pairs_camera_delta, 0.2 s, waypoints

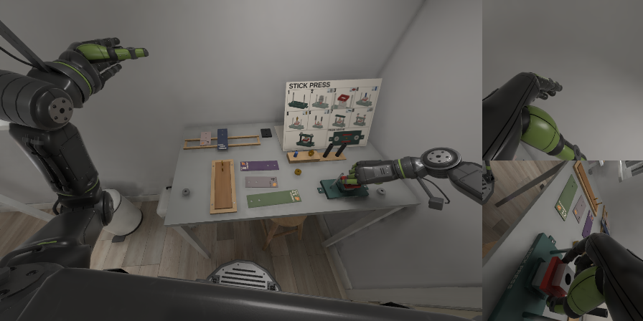R 410 78 597, -2 27 96, -100 4 -3, 34, tips 14 13 124, 15 79 126, 7 45 63, -10 43 56, -22 42 51. L -252 -250 358, 61 -58 54, 79 45 -42, 96, tips 15 12 123, 21 -106 124, 4 -106 125, -13 -107 122, -28 -104 102. Base. Camera 576, 0 -63 -77

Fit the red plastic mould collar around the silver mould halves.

R: position x=+0 y=-5 z=-6 rotation rx=+0.0 ry=+0.1 rz=+0.0 grip=+6 thumb thumb_x=+0 thumb_y=-6 thumb_z=+0 index index_x=+0 index_y=+6 index_z=+0 middle middle_x=+0 middle_y=+0 middle_z=+1 ring ring_x=+0 ring_y=+0 ring_z=+1 little little_x=+0 little_y=+0 little_z=+0 | L: position x=+0 y=+0 z=+0 rotation rx=+0.1 ry=+0.0 rz=+0.0 | base forward=+0 left=+0 turn_left=+0.0
